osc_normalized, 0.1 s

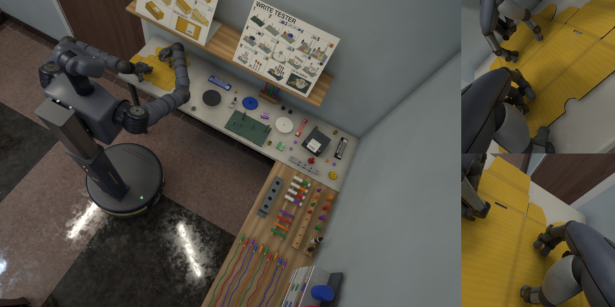R 637 0 817, 1 -1 -100, 27 96 0, 56, tips 15 12 124, 24 86 125, 6 80 125, -10 41 65, -21 39 58. L 490 51 799, 10 -2 -100, -97 20 -10, 28, tips 17 -16 107, 16 -75 107, 6 -44 74, -10 -40 66, -22 -39 60. Base. Camera -424 -790 2324, 42 9 -90, 44 -89 12

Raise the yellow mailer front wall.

[0.000, 0.000, 0.000, 0.000, 0.000, 0.000, -0.17, 0.000, 0.000, 0.000, 0.000, 0.000, 0.000, 0.000, 0.000, 0.000, 0.000, 0.000, 0.000, 0.000, 0.000, 0.000, 0.003, 0.002, 0.016, 0.000, 0.000, 0.000, 0.49, 0.000, 0.000, 0.000, 0.000, 0.000, 0.000, 0.000, 0.000, 0.000, 0.000, 0.000, 0.000, 0.000, 0.000, 0.000, 0.000, 0.000, 0.000]
